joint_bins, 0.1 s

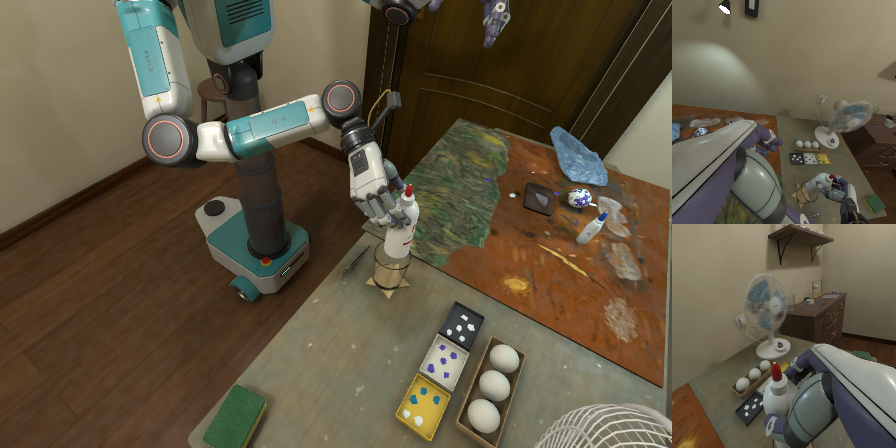R joints 34 29 -41 102 -8 -84 125, 628 -189 169, 67 26 -70, 36 -93 0, 45, tips 15 18 122, 21 77 123, 4 78 123, -12 73 119, -28 74 108. L joints 62 29 -31 103 63 -86 80, 574 43 417, -7 -77 -63, -96 -13 27, 93, tips 15 10 122, 21 -103 119, 4 -105 123, -13 -106 119, -28 -102 98. Torso joints 474. Camera 765 -624 603, -37 56 -74, 82 58 3

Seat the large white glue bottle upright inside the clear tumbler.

124 127 127 124 124 134 131 82 128 128 128 128 128 128 128 128 128 128 128 128 128 128 128 128 128 128 128 128 128 128 255 128 128 128 128 128 128 128 128 128 128 128 128 128 128 128 128
